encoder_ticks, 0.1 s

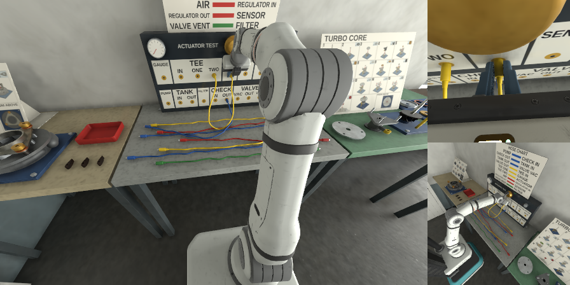R joints 5 14 81 6 39 -9, 727 -47 1038, 72 0 -69, 1 -100 0, 13. Torso joints 243. Base. Camera 6 139 1278, 72 -10 -69, -14 -99 0
2109,2212,2972,2122,2487,1944,13,243,0,0,2048

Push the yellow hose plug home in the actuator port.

2110,2211,2972,2121,2493,1945,0,242,0,0,2048
